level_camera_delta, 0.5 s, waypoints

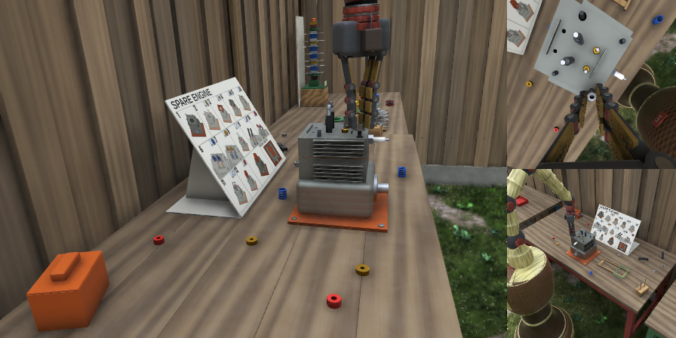R 197 166 738, 1 100 0, 97 -1 24, 15. Base. Camera 381, -2 33 94, 100 7 0

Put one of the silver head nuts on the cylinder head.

R500512500500500500493 B500500501
